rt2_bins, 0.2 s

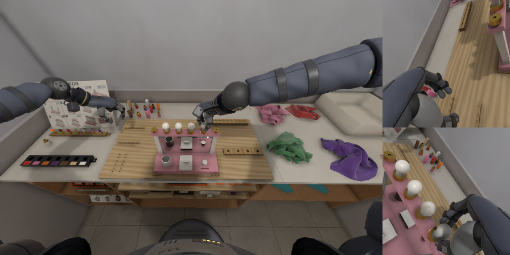R 490 -53 1071, 0 0 -100, 89 46 0, 22, tips 15 28 124, 23 65 125, 6 65 125, -10 43 56, -22 42 51. L 563 357 1034, 1 0 -100, -64 77 0, 35, tips 16 -22 124, 23 -72 125, 6 -72 125, -10 -40 66, -21 -39 59. Base. Head 0 48. Camera 128 0 1455, 67 0 -74, 0 -100 0

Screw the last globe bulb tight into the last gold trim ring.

0 128 127 129 128 128 52 235 128 128 128 128 128 128 128 128 128 128 128 128 128 128 128 128 128 128 128 128 128 162 128 128 128 128 128 128 128 128 128 128 128 128 128 128 128 128 128 128 128 128
